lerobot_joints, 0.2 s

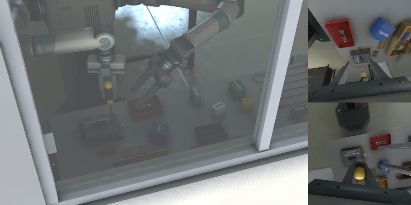R joints 108 14 -90 97 -75 93 -78, 558 16 183, 3 -1 -100, 32 95 0, 29. L joints 100 53 -97 113 120 -54 -39, 554 118 136, 0 -67 -75, 100 0 0, 70. Torso joints 598. Base. Camera 1875 -185 1446, -68 19 -70, 28 96 -1
{"right_j1.pos": 107.5, "right_j2.pos": 14.1, "right_j3.pos": -90.0, "right_j4.pos": 96.7, "right_j5.pos": -74.5, "right_j6.pos": 92.6, "right_j7.pos": -78.4, "right_grip.pos": 23, "left_j1.pos": 99.7, "left_j2.pos": 53.0, "left_j3.pos": -96.8, "left_j4.pos": 112.9, "left_j5.pos": 120.2, "left_j6.pos": -53.7, "left_j7.pos": -38.8, "left_grip.pos": 55, "t1.pos": 597.8, "forward.pos": 0.0, "left.pos": 0.0, "turn_left.pos": 0.0}

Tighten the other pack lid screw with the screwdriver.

{"right_j1.pos": 110.2, "right_j2.pos": 13.5, "right_j3.pos": -94.1, "right_j4.pos": 95.4, "right_j5.pos": -71.2, "right_j6.pos": 90.0, "right_j7.pos": -41.9, "right_grip.pos": 0, "left_j1.pos": 99.7, "left_j2.pos": 53.0, "left_j3.pos": -96.8, "left_j4.pos": 112.9, "left_j5.pos": 120.3, "left_j6.pos": -53.7, "left_j7.pos": -38.8, "left_grip.pos": 55, "t1.pos": 597.1, "forward.pos": 0.0, "left.pos": 0.0, "turn_left.pos": 0.0}
